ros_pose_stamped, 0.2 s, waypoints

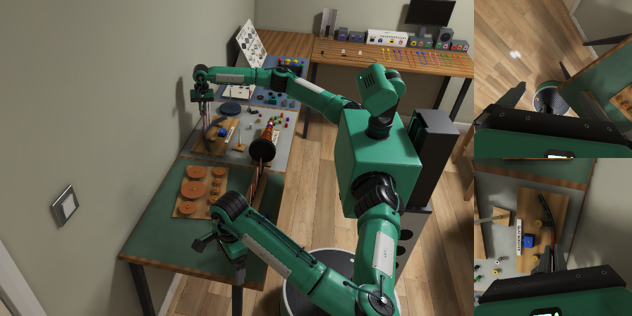R 744 -484 176, 0 0 -100, 98 20 0, 7. L 499 456 285, 0 0 -100, 55 -84 0, 110. Base. Camera 424 1045 1116, 8 -78 -62, -99 -10 1
right_pose: {position: {x: 0.7443, y: -0.4841, z: 0.1757}, orientation: {x: -0.631, y: -0.776, z: -0.002, w: 0.001}}
right_gripper: {position: 0.0075}
left_pose: {position: {x: 0.4986, y: 0.4555, z: 0.2845}, orientation: {x: 0.958, y: 0.287, z: -0.001, w: 0.000}}
left_gripper: {position: 0.1100}
base: {forward: 0.0000, left: 0.0000, turn_left: 0.000}

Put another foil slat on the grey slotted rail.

right_pose: {position: {x: 0.7434, y: -0.4839, z: 0.1927}, orientation: {x: -0.631, y: -0.775, z: -0.002, w: 0.001}}
right_gripper: {position: 0.0087}
left_pose: {position: {x: 0.4988, y: 0.4556, z: 0.2843}, orientation: {x: 0.958, y: 0.287, z: -0.001, w: 0.000}}
